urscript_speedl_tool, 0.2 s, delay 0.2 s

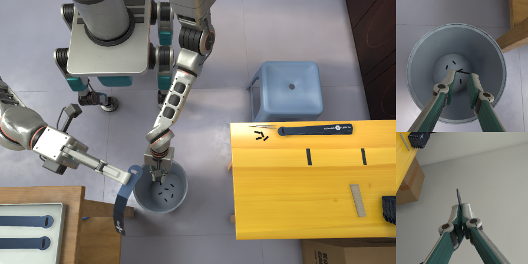R -162 593 82, 91 0 -41, 0 -100 0, 2. L -162 1127 155, -12 91 -39, -98 -4 20, 22. Camera 1478, 0 96 29, 100 0 0

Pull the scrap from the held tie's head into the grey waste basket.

speedl(in_tool([0.000, 0.000, 0.000, 0.00, 0.00, 0.00]), a=5) # right
rq_move(255) # right
speedl(in_tool([0.000, 0.000, 0.005, 0.00, 0.00, 0.00]), a=5) # left
rq_move(225) # left
